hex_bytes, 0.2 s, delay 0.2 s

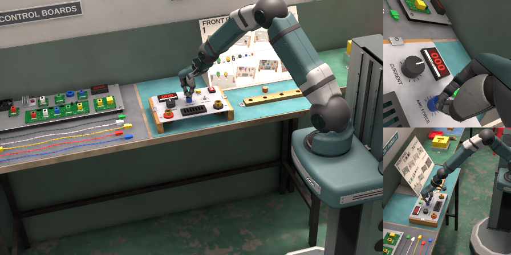R -76 1031 1754, 0 100 -1, -66 1 76, 0, tips 14 41 123, 17 52 124, 6 44 64. Base. Camera 1117, -4 56 83, 100 6 0

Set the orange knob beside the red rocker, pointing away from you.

8018017E2800800800D057FE77F8077FB8858068017FD80C800800800
